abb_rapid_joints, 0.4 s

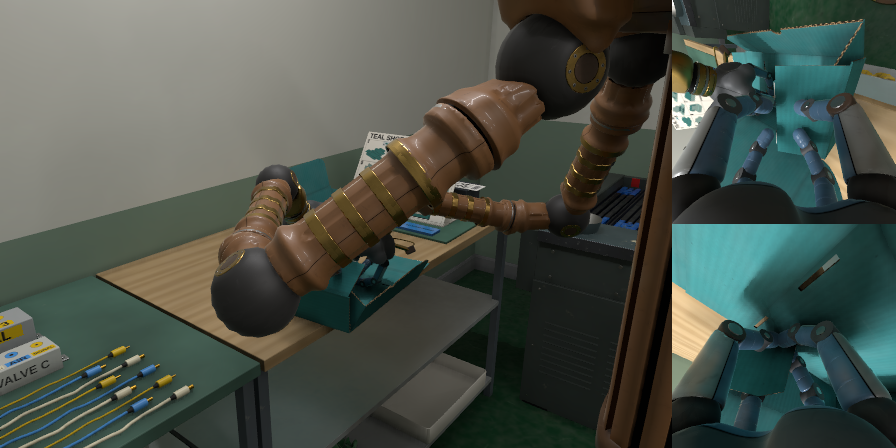R joints 62 29 -96 108 17 -78 -52, 667 -125 17, 46 10 -88, -8 99 8, 4, tips 0 -20 172, 11 -11 169, -1 4 174, -9 -5 178. L joints 57 55 -97 111 77 -62 10, 603 29 150, 6 -65 -76, -76 46 -46, 50, tips 0 33 179, 36 0 179, 0 -36 179, -35 -1 179. Torso joints 463. Base. Camera -146 939 642, 59 -73 -33, -78 -62 -1
T_ROB_R: MoveAbsJ [62.2,29.5,-95.8,108.2,16.8,-78.3,-52.0], vmax, fine, tool0;
T_ROB_R: g_MoveTo 4.1;
T_ROB_R: Set_thumb [0.0,-19.5,171.9];
T_ROB_R: Set_index [11.0,-11.3,168.8];
T_ROB_R: Set_middle [-0.6,4.2,174.3];
T_ROB_R: Set_ring [-9.4,-5.1,177.8];
T_ROB_L: MoveAbsJ [57.1,55.4,-96.8,110.9,77.3,-61.7,10.2], vmax, fine, tool0;
T_ROB_L: g_MoveTo 49.7;
T_ROB_L: Set_thumb [0.0,33.2,178.6];
T_ROB_L: Set_index [35.6,0.0,179.2];
T_ROB_L: Set_middle [0.1,-36.1,179.1];
T_ROB_L: Set_ring [-34.8,-0.8,178.9];
Set_torso [463.3];
Set_base [0.0,0.0,0.0];

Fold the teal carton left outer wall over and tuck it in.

T_ROB_R: MoveAbsJ [63.3,28.8,-96.8,106.8,17.1,-75.9,-52.5], vmax, fine, tool0;
T_ROB_R: g_MoveTo 0.0;
T_ROB_R: Set_thumb [0.0,-10.0,167.2];
T_ROB_R: Set_index [0.3,0.2,162.5];
T_ROB_R: Set_middle [-0.2,-20.3,155.8];
T_ROB_R: Set_ring [22.5,-0.3,153.3];
T_ROB_L: MoveAbsJ [57.0,56.0,-97.4,110.6,76.2,-62.6,10.8], vmax, fine, tool0;
T_ROB_L: g_MoveTo 15.1;
T_ROB_L: Set_thumb [0.0,17.0,179.2];
T_ROB_L: Set_index [14.9,0.0,179.4];
T_ROB_L: Set_middle [0.1,-15.4,179.3];
T_ROB_L: Set_ring [-15.4,0.3,178.9];
Set_torso [462.2];
